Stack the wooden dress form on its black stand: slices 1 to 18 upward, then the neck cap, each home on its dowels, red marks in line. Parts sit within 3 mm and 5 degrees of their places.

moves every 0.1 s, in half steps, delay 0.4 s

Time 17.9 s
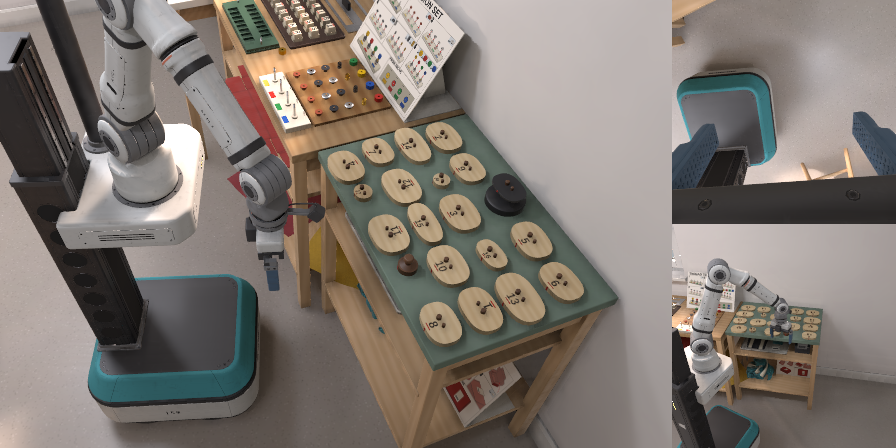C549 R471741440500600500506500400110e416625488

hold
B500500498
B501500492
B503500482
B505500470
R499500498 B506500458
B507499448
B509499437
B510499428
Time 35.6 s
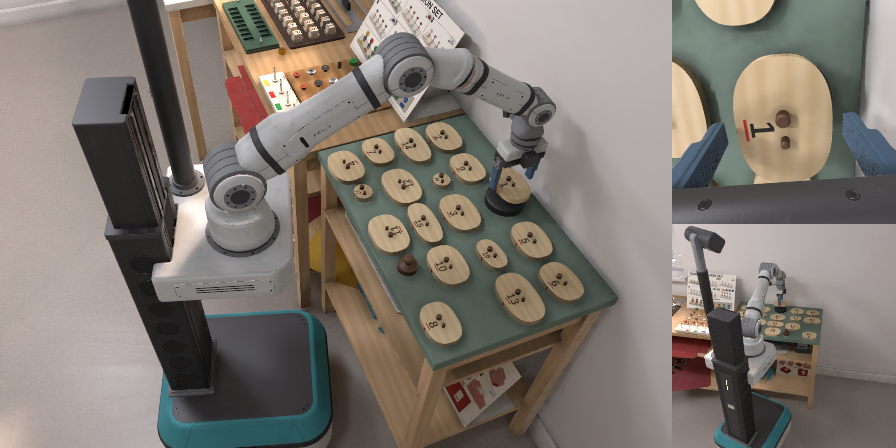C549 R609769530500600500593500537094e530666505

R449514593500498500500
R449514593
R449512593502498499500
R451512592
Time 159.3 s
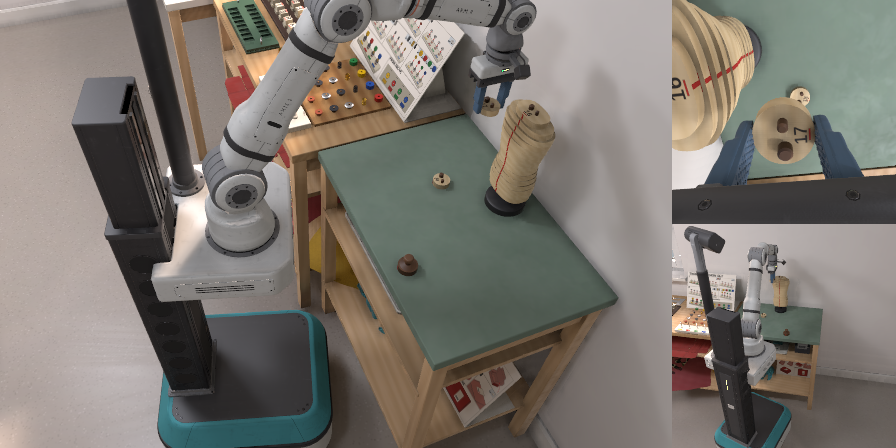C549 R591710528500600500406500465047e507639497

R520516499
R504508501
hold
hold
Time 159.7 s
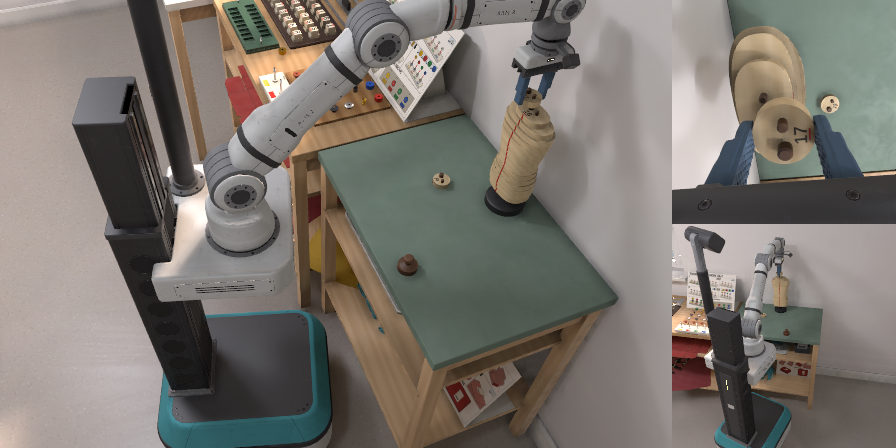C549 R610708527500600500407499463047e522653500

R500500500
R500504500
R500510500
R500516500
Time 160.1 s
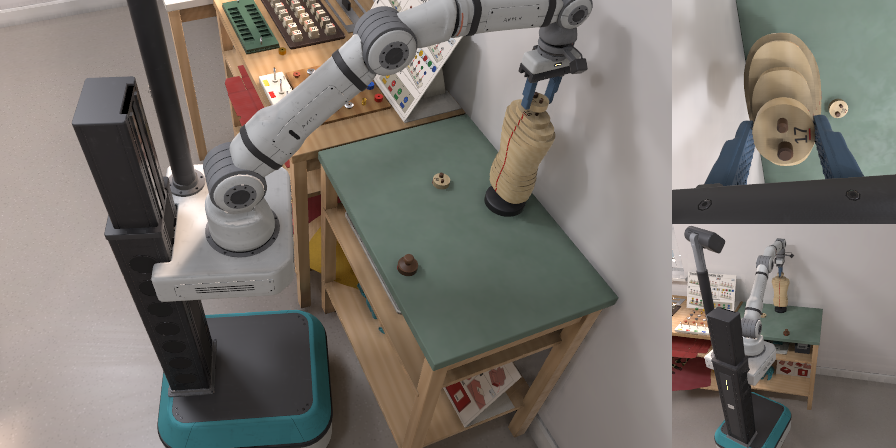C549 R611709527500600500407500463047e522653500

R500518500500502500500
R500516500
R500514500
R498510501
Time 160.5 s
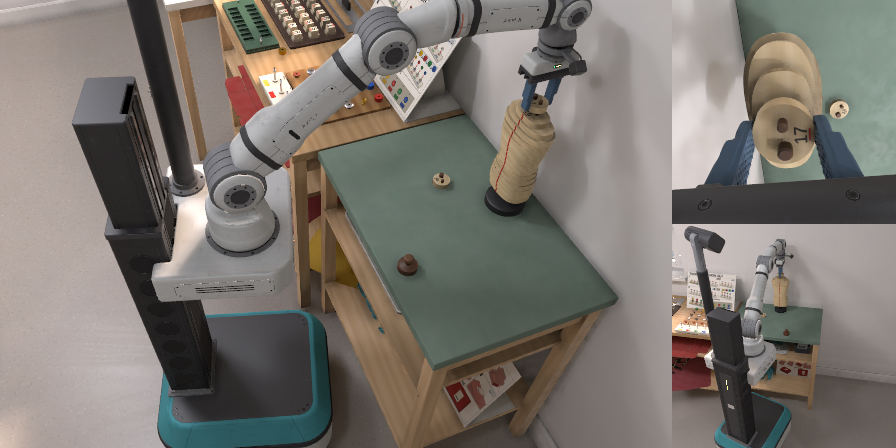C549 R611711527500600500407500463047e522654500

hold
R500502500
hold
hold
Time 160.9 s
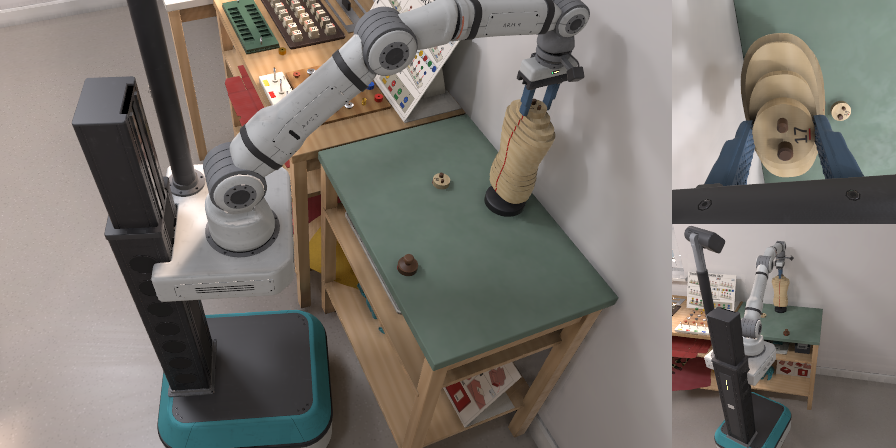C549 R611714528500600500407500464047e522654500

R500502500500500500510
R500502500500500500508
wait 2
R498488501
R498470501
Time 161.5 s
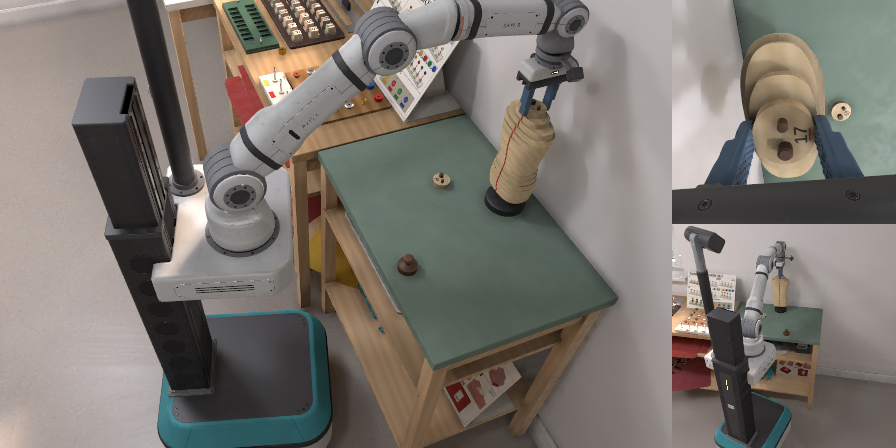C549 R611714528500600500407500464053e523654500

R479458508
R442458522
R413472537
R403496539500504500500
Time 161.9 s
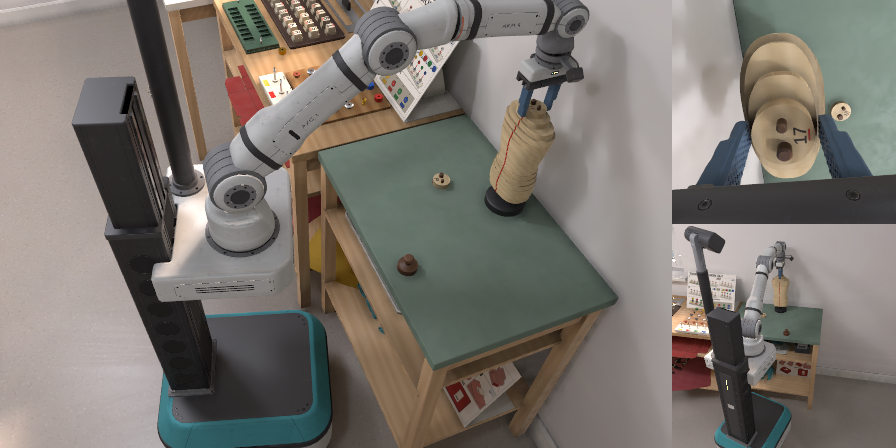C549 R611713528500600500407500464055e522653500

R410528535501508502500
R426558531501510502500
R442580524500512500500
R461596517500514500500
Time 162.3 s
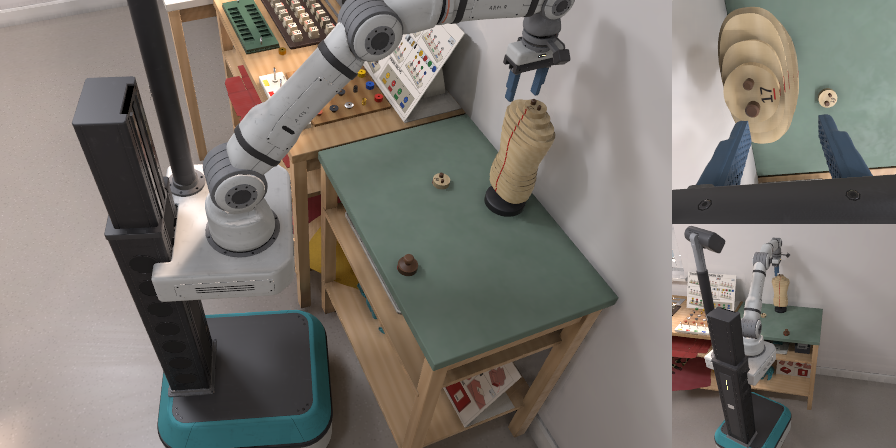C549 R598706533500600500407500464055e509641500

R472604512500514500500
R477606508500514500500
R479606508500514500500
R479604508502512499500
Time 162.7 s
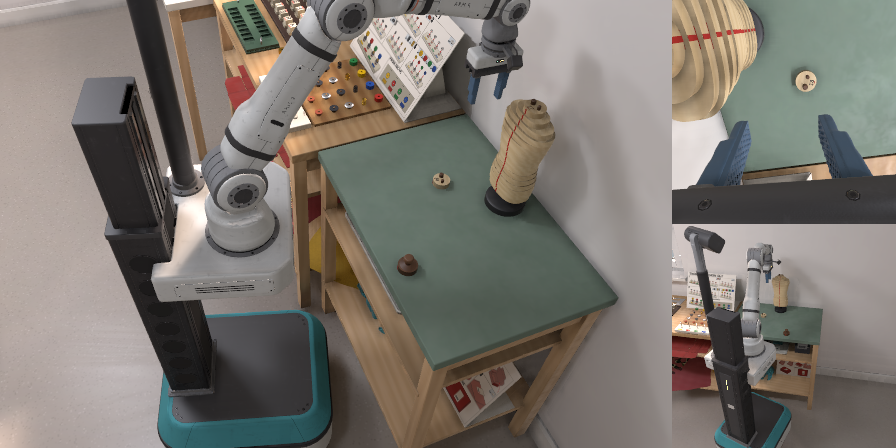C549 R583720539500600500404500472055e502637502

R478606510502512499500
R478606510500514500500
R479604508500514500500
R481602507500514500500
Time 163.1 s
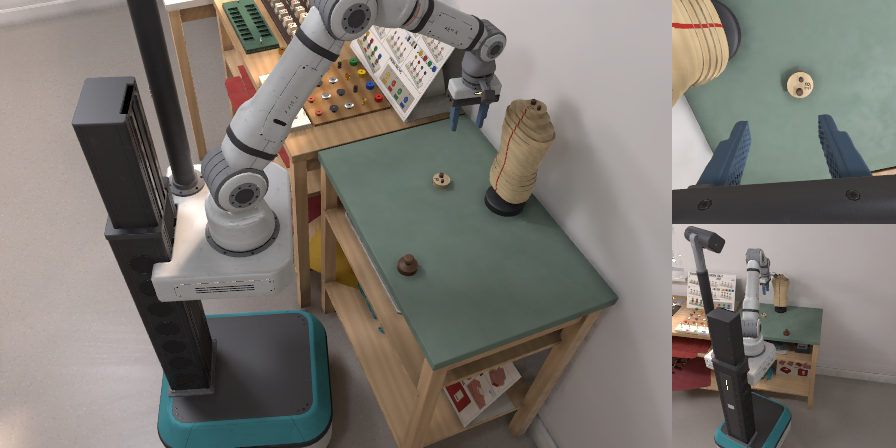C549 R578743541500600500402500483055e505640505

R483584507500512500500
R491556505500508500500
R496530501
hold
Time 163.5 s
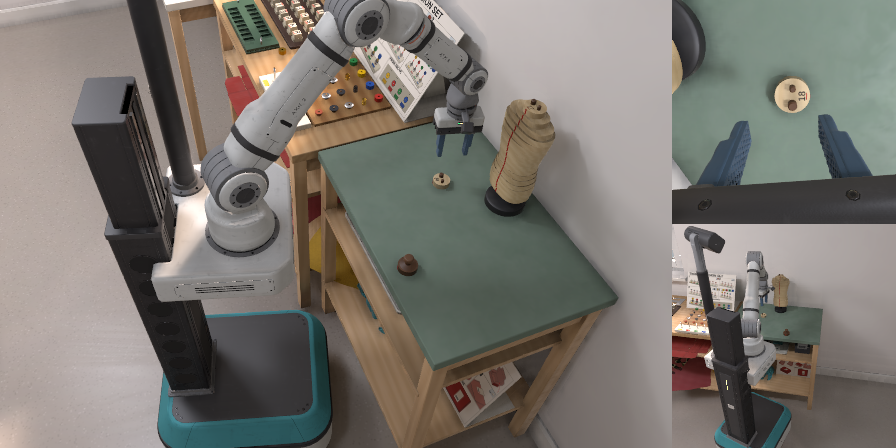C549 R573766543500600500400500493055e512648511

hold
hold
R500520500
R500542500
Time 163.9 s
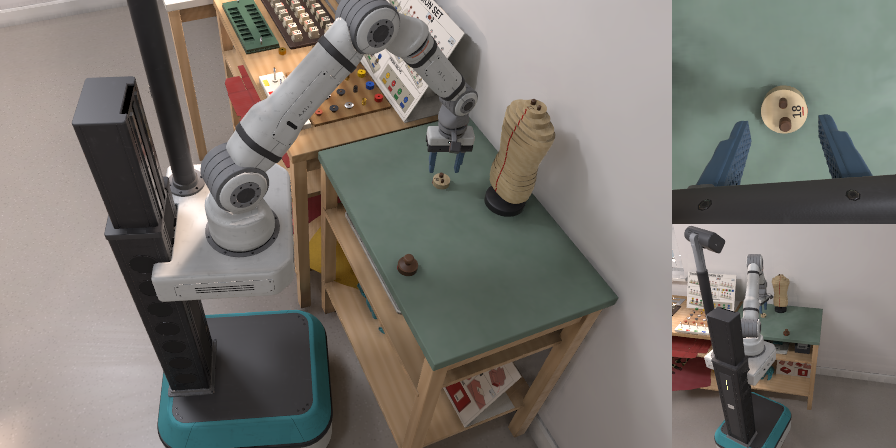C549 R571777544500600500400500498055e515652513

R500544500
R500534500
R500522500
R500516500
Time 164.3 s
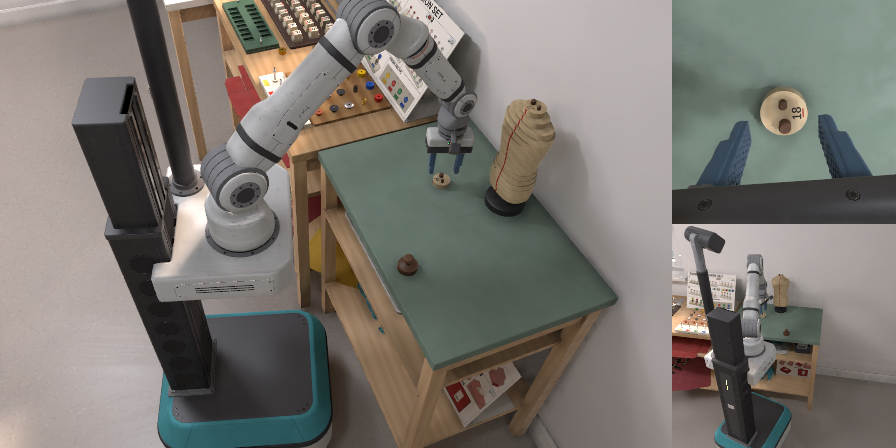C549 R571780544500600500400500498055e517654514

R500508500
hold
hold
R500498500500500500478
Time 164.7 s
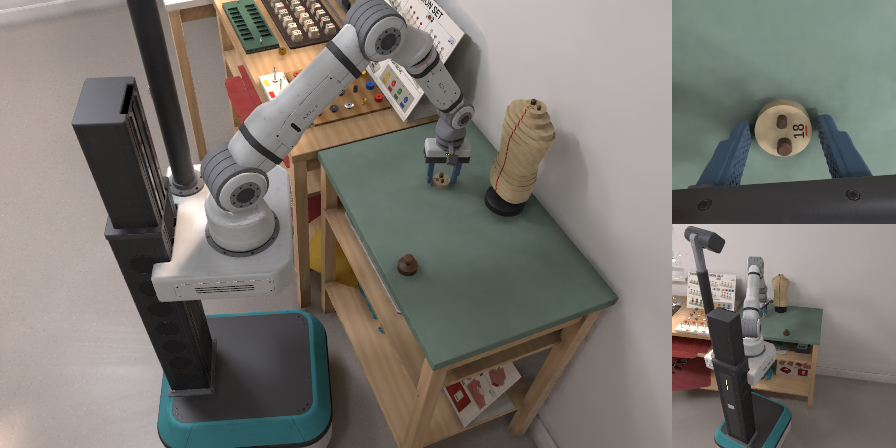C549 R571787544500600500400500498055e519657515

hold
hold
hold
hold
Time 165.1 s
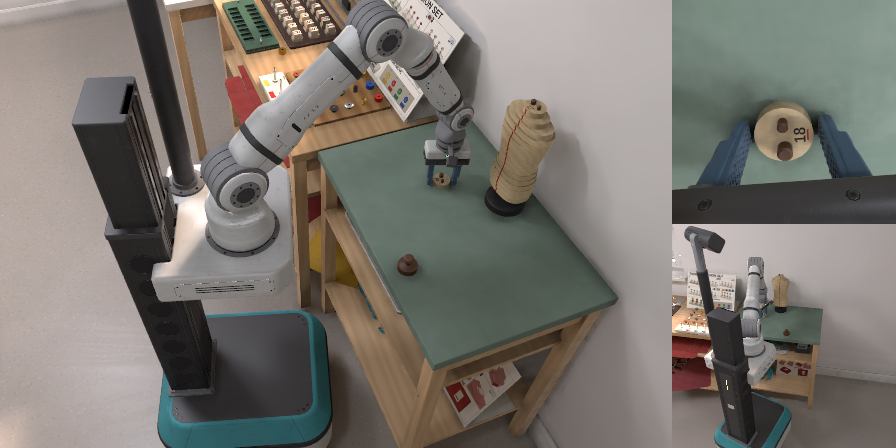C549 R571788544500600500400500498055e519658515

hold
R500496500
R500482500
R500460500
R505432496500498500500
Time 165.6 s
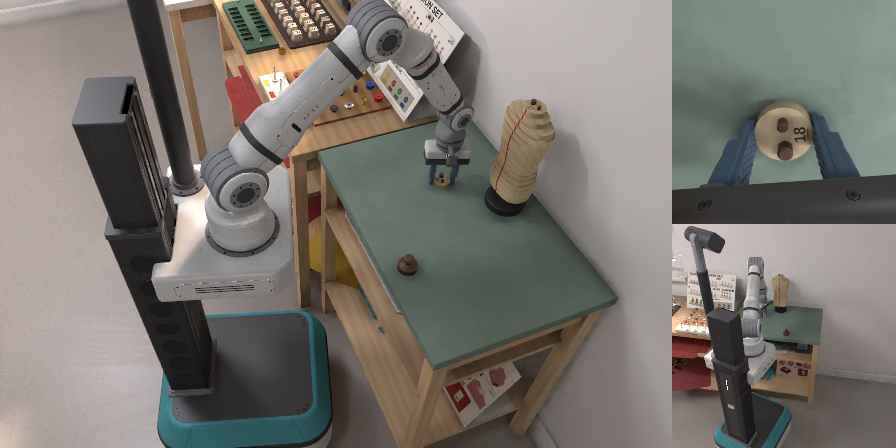C549 R571788544500600500400500498044e519658515

R512410492500496500500
R520400490500494500500
R523400492500490500500
R525400491501490502500
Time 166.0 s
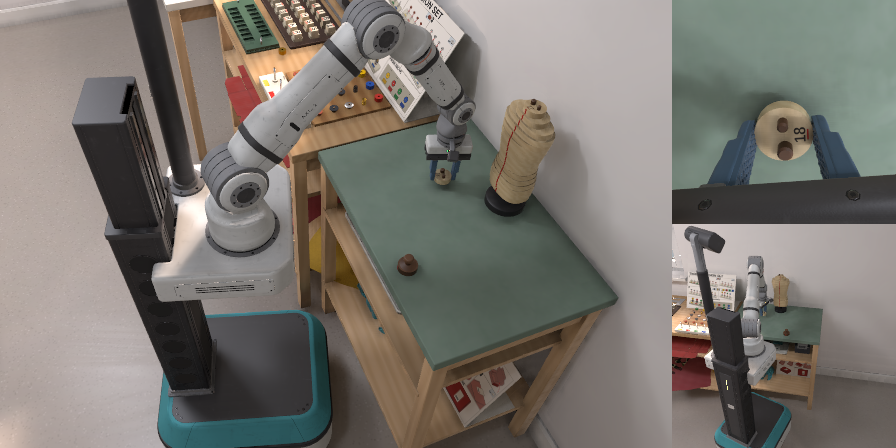C549 R572779544500600500400500497044e516653513

R526402489501490502500
R525402487500490500500
R524402489500490500500
R524402489498490501500
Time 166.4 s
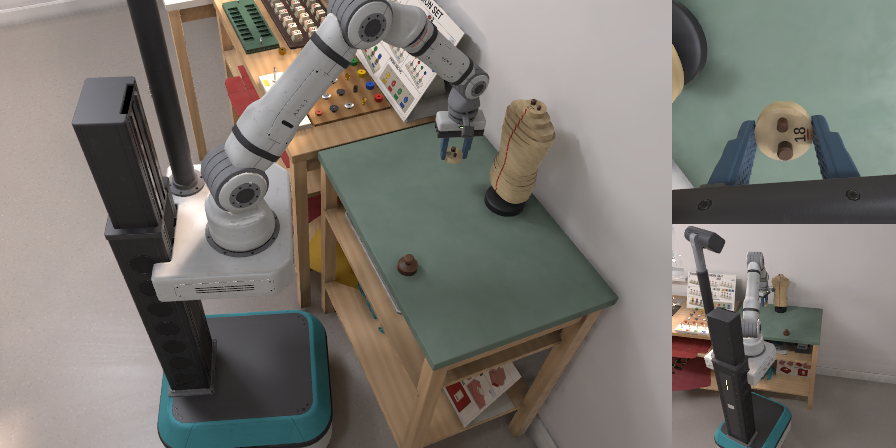C549 R577758542500600500400500491044e510644508

R526402489498488501500
R526402491500488500500
R526402489500490500500
R532406487500490500500
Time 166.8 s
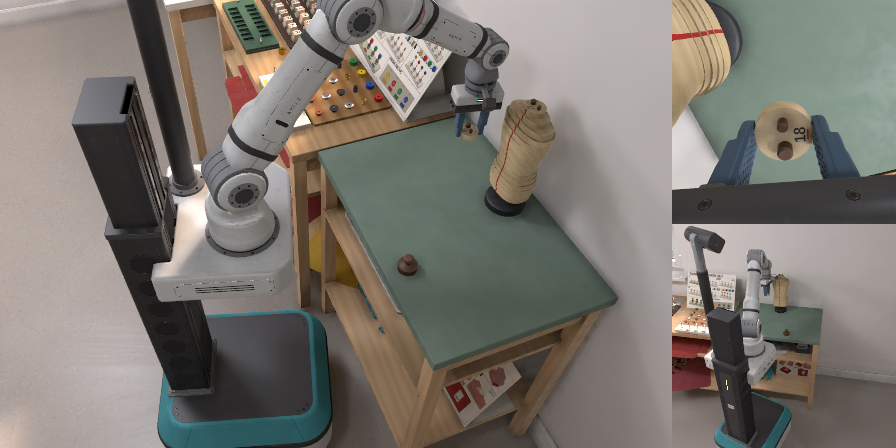C549 R582736539500600500401500483044e505640503

R541412482500490500500
R556426476500490500500
R571446470500490500500
R582474467500490500500
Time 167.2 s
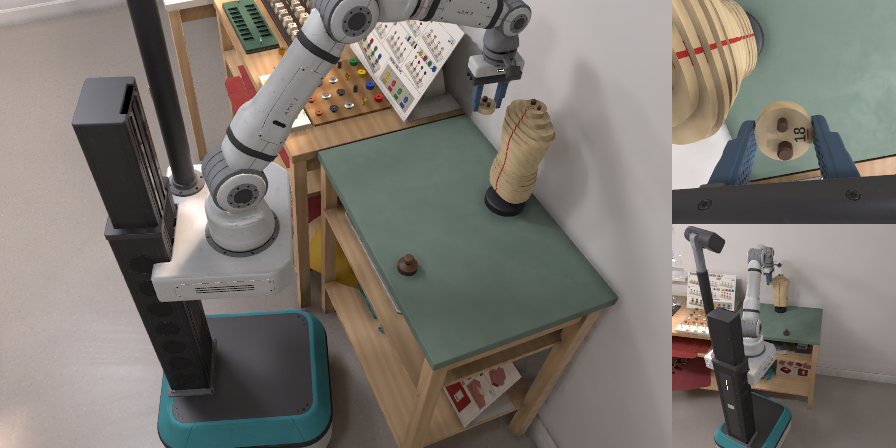C549 R588715537500600500403500475044e505638501

R582498467500490500500
R558516476500492500500
R530522488499494498500
R510512497
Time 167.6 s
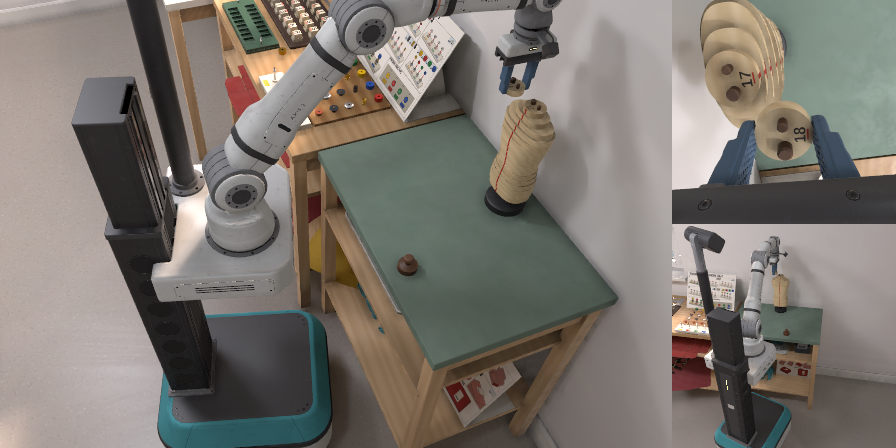C549 R603703531500600500405500467044e515647500

hold
R500502500
hold
hold
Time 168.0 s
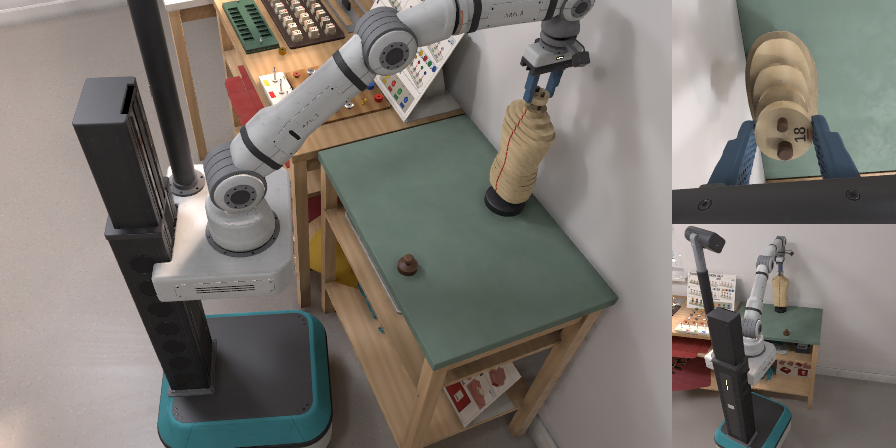C549 R611705527500600500407500463044e522654500

R500506500
R500512500
R500516500
R500516500
R500516500
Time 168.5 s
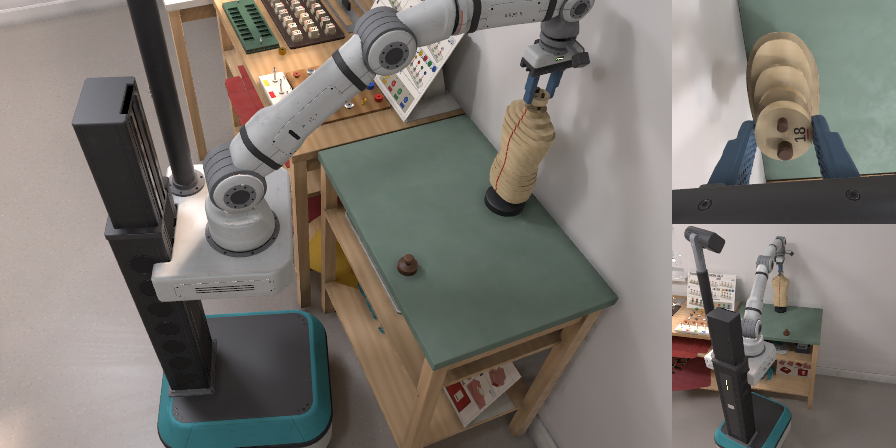C549 R611706527500600500407501463044e522654500

R498512501
R498506501
hold
hold
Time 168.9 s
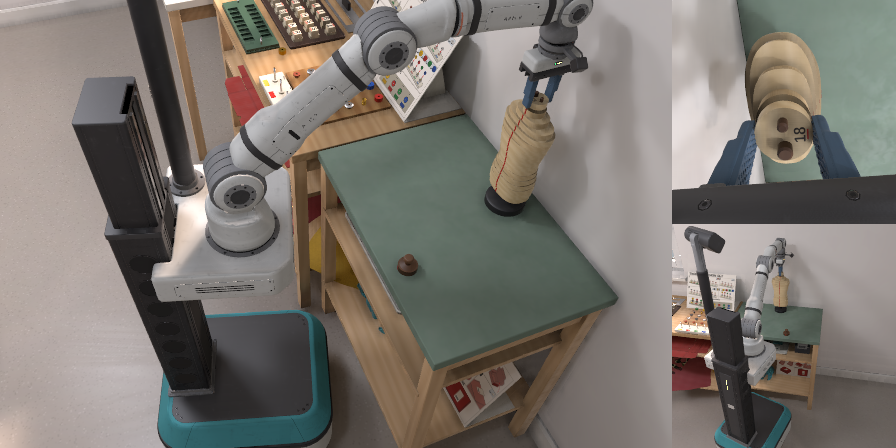C549 R611709527500600500407500463044e522653500

R500502500501500502513
hold
hold
hold
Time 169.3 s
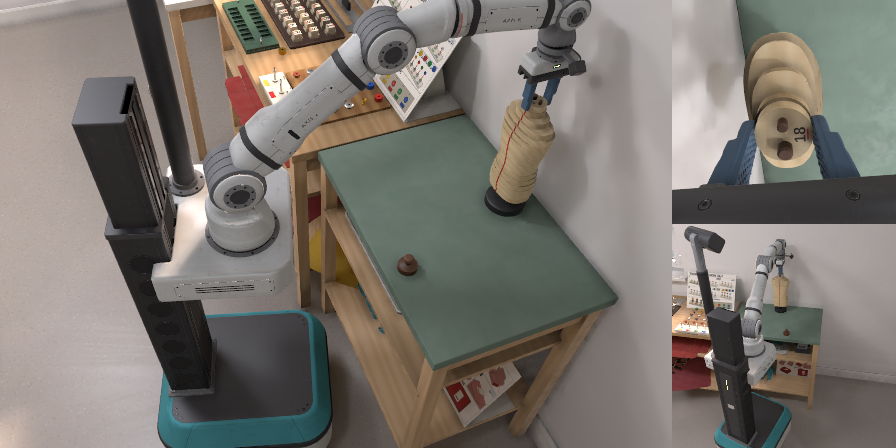C549 R611710527500600500407500463044e522653500

hold
hold
R500488500
R500468500
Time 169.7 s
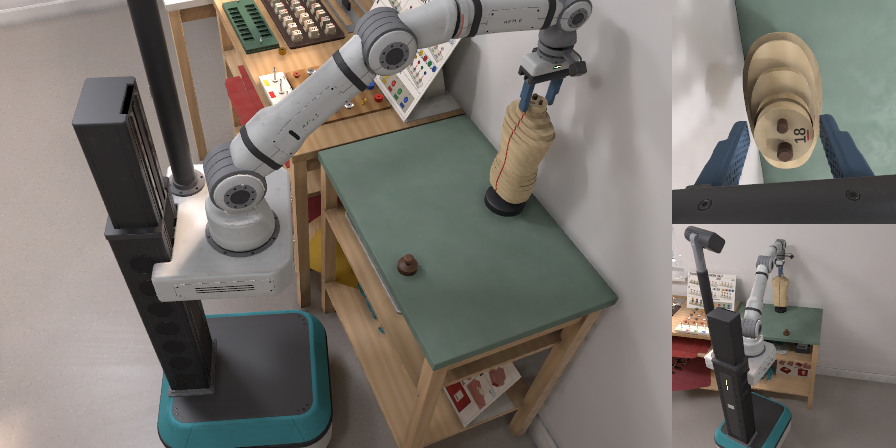C549 R611711528500600500407500463057e523654500

R487450491
R465438472500496500500
R441454452500490500500
R425494440500488500500
R423536438500486500500
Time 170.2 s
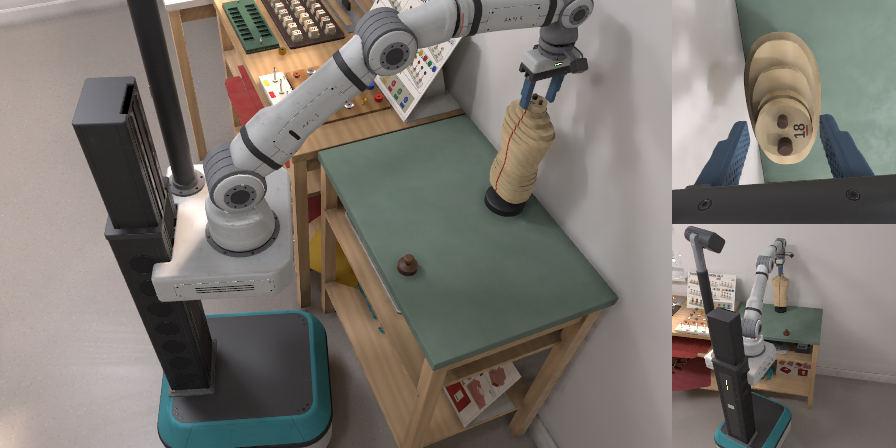C549 R611706527500600500407500463057e522653499

R428560443500484500500
R436572447498484501500
R439580451498486501500
R441582452500486500500
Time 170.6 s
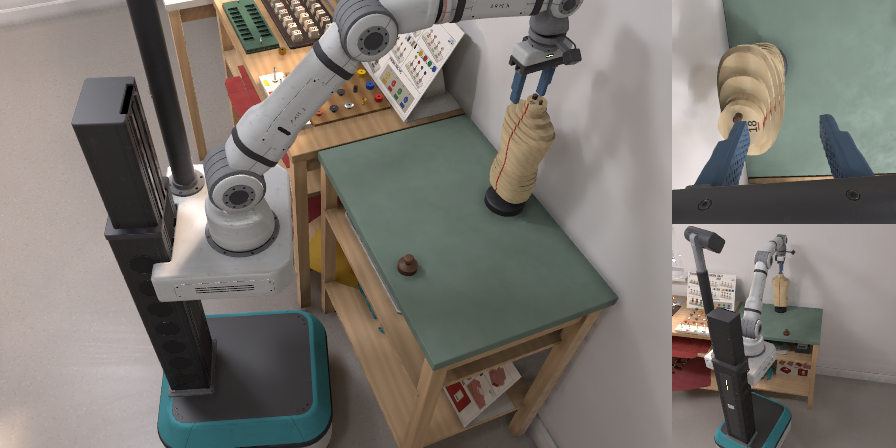C549 R598701517500600500410500456057e506637492

R441582452500486500500
R441582452498486501500
R441582452499484502500
R441582452501484502500
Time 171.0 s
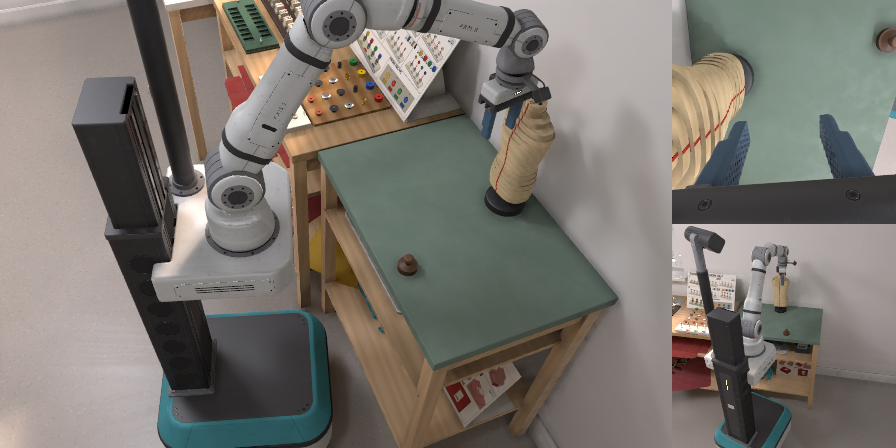C549 R584718505500600500416500446057e496631487

R441584450500486500500
R441582452500486500500
R441582452500486500500
R441582452500484500500
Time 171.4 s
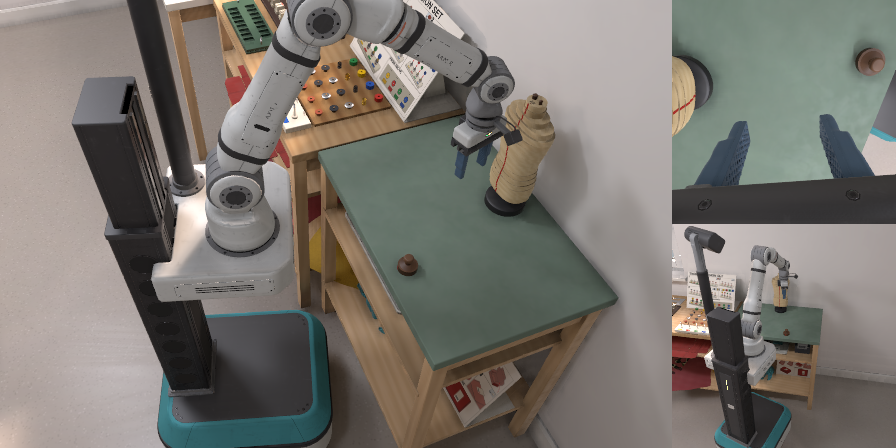C549 R571736495500600500422500437057e493628483

R441582452498484501500
R442582454498486501500
R444582455500486500500
R457570464500488500500
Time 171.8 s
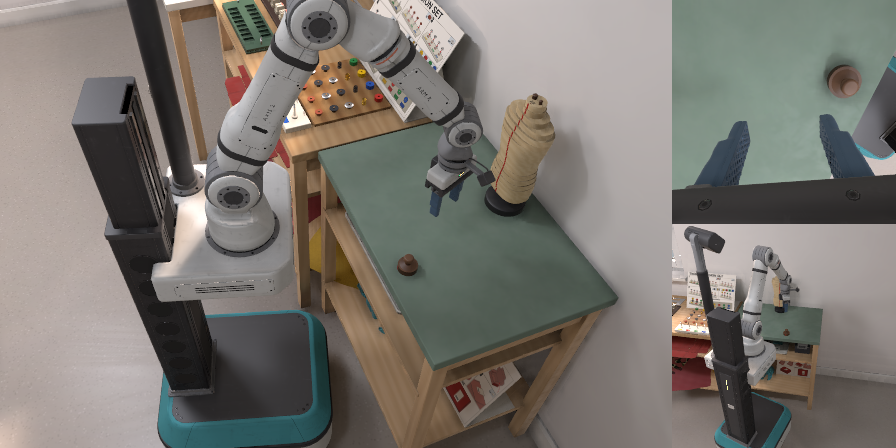C549 R558754484500600501430500429057e494629480

R476550482500490500500
R490528494
R498512499
hold
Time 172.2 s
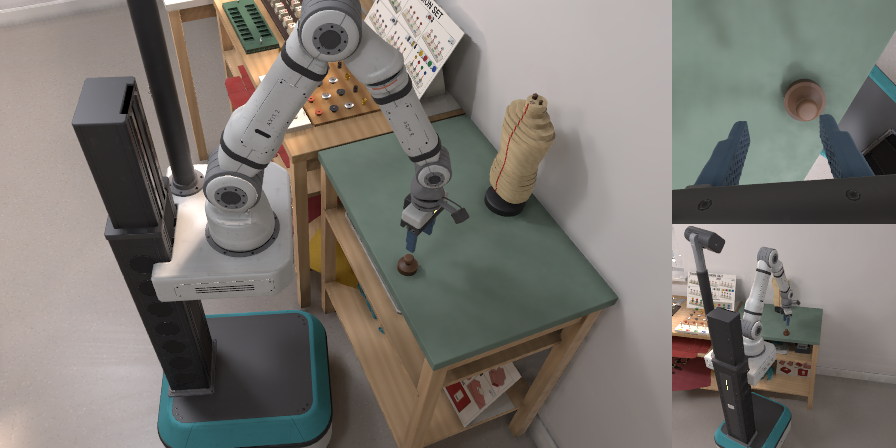C549 R546772474500600500438500421057e501633475

hold
hold
R500520500
R498540501
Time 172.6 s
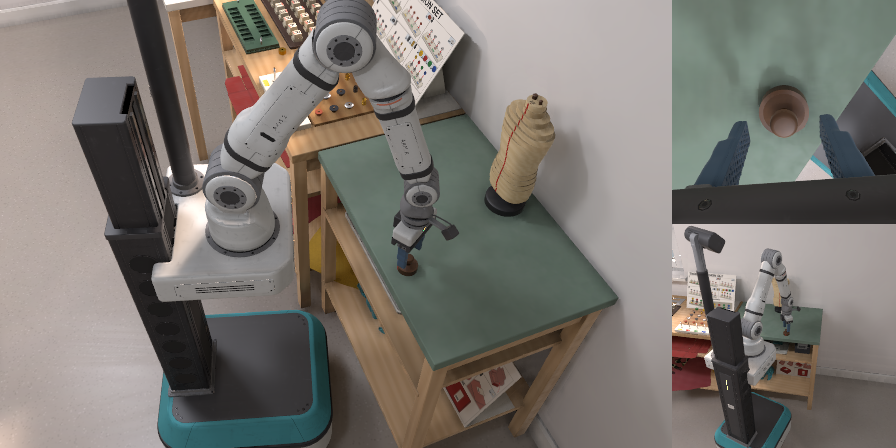C549 R544777473500600500441500419057e504635475

R500544500
R500534500
R498524501
R500516500
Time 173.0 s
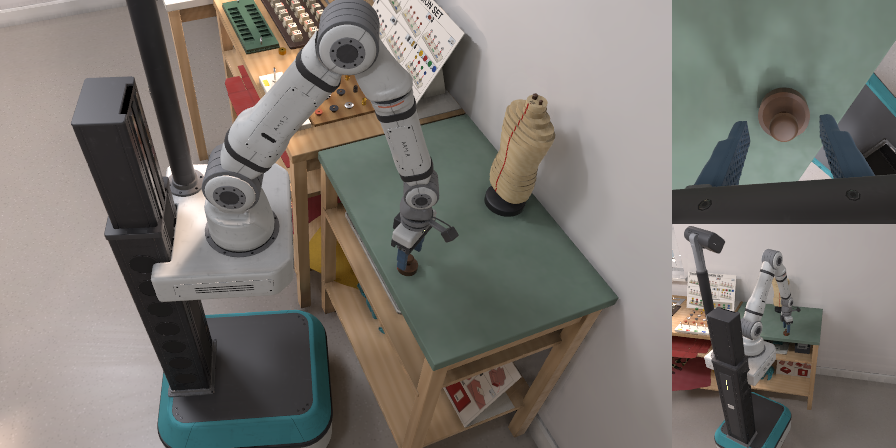C549 R544782473500600500441500419057e508637474

R500508500
hold
hold
R500500500500498500479
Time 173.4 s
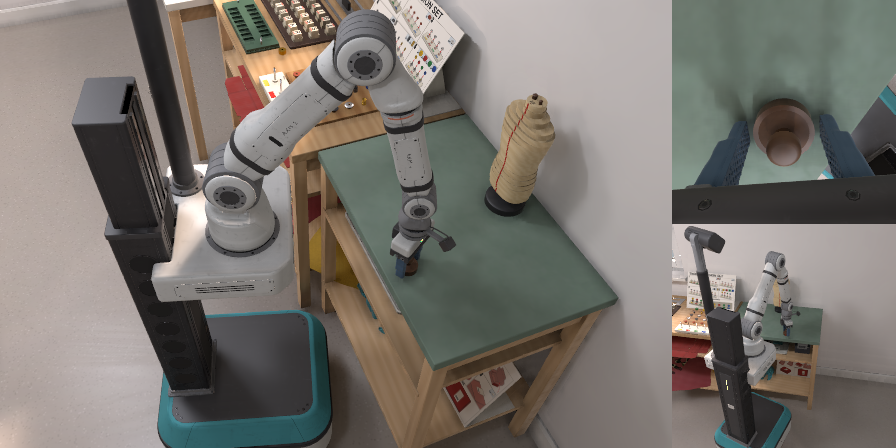C549 R544788473500600500441500419057e513641474

hold
hold
hold
hold
hold
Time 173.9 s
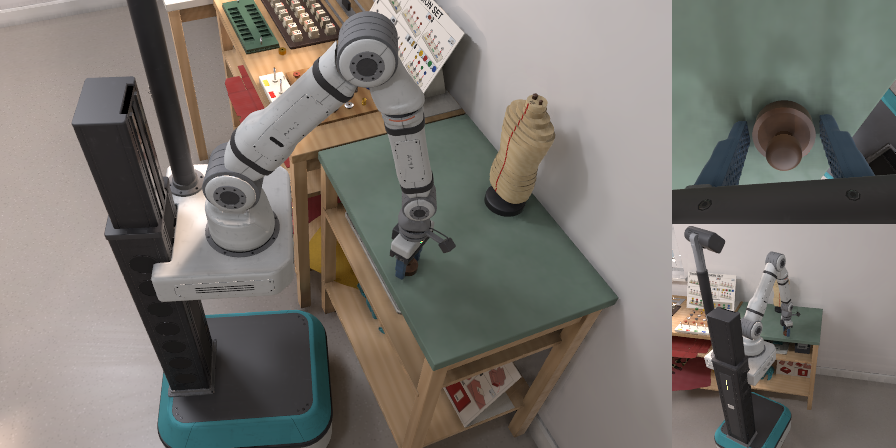C549 R544788473500600500441500419057e513642474

R500494500
R500478500
R501456502
R516430514
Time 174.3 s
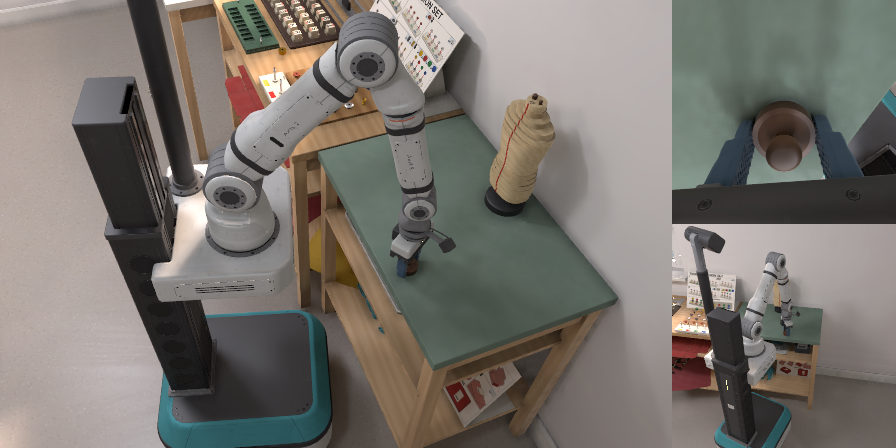C549 R544788473500600500441500419047e513642474

R535412528500498500500
R548406539498496501500
R554410545500496500500
R558414546500496500500
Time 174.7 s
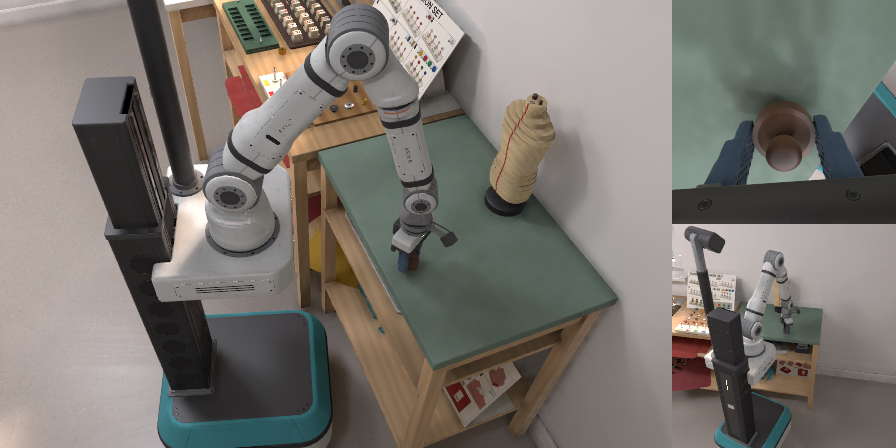C549 R545779474500600500441500419047e506636475

R558414546500494500500
R558414546500494500500
R558414546502494499500
R558416546502494499500
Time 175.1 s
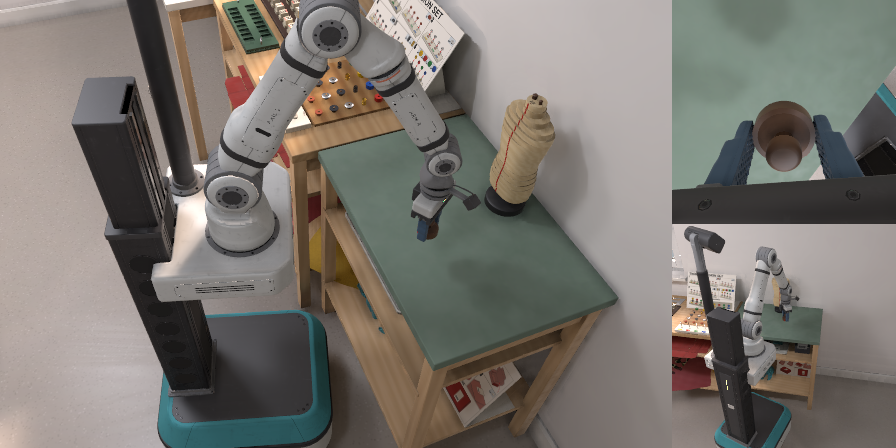C549 R557759483500600499444500417047e496630480

R557416549500494500500
R557416549500496500500
R556416547500496500500
R558416544500494500500
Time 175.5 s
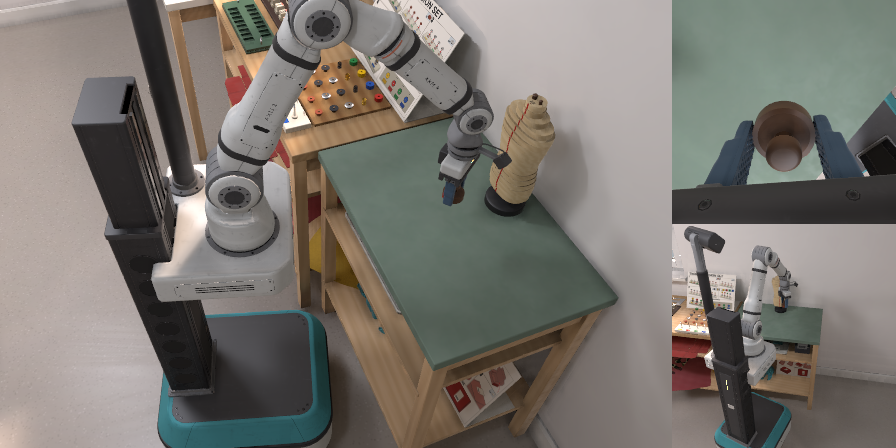C549 R569740493500600500448500415047e493629483

R558416546500494500500
R559418548502494499500
R561420549502494499500
R566426552500496500500
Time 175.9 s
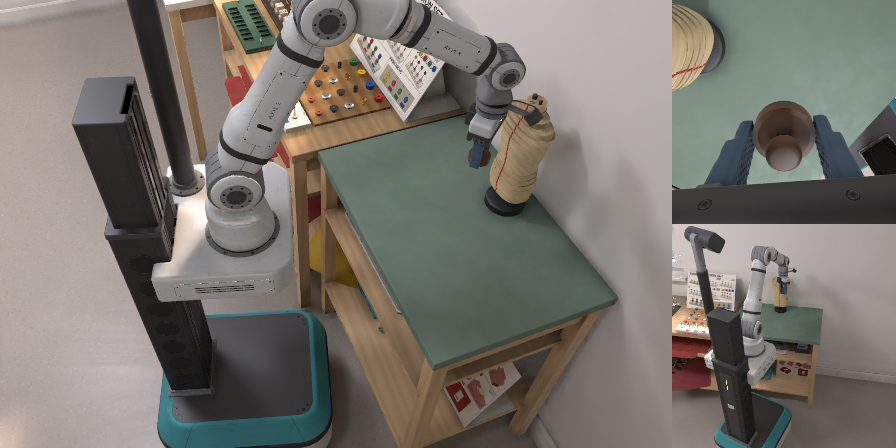C549 R582722504500600499451499413047e497631487

R572440557500496500500
R577464562500494500500
R577488560500494500500
R553510543
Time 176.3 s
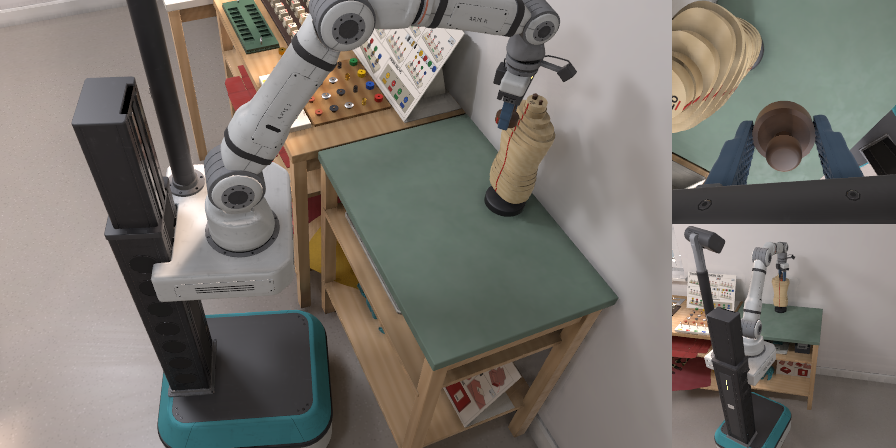C549 R595704515500600500455500411047e506637492

R527522522501498498500
R508514506501498498500
hold
hold
